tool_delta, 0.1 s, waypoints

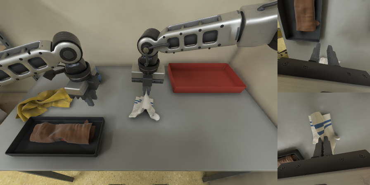R 32 367 326, 0 100 0, 100 0 -8, 3. L -176 355 274, 0 100 0, 14 0 99, 21. Base. Head 0 49. Camera 486, 0 75 66, 100 0 0

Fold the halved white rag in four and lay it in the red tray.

R500500495500500500501 L500500500 B500500500 E500501
